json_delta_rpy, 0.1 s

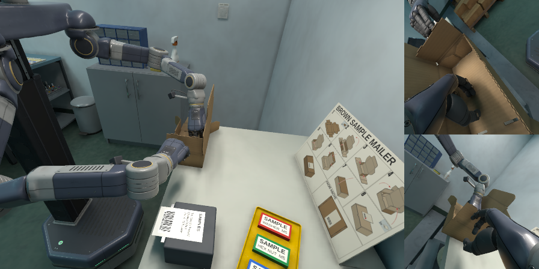R 521 -161 880, 11 51 -85, 18 83 52, 35, tips 19 32 123, 24 101 124, 6 63 121, -10 40 65, -21 39 59. L 571 54 821, 15 24 -96, -2 97 24, 34, tips 15 -21 125, 23 -68 123, 6 -73 125, -10 -40 66, -22 -39 60. Base. Camera 625 -649 1319, -3 83 -56, 99 8 6

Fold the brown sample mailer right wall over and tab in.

{"right": {"position": {"x": 2.0, "y": 8.9, "z": 4.8}, "rotation": {"roll": 2.6, "pitch": -0.2, "yaw": 0.5}, "grip": 0.50, "thumb": {"thumb_x": -0.5, "thumb_y": -4.2, "thumb_z": -0.5}, "index": {"index_x": -0.2, "index_y": -7.6, "index_z": 0.2}}, "left": {"grip": 0.55, "index": {"index_x": 0.8, "index_y": 1.8, "index_z": 1.4}}}
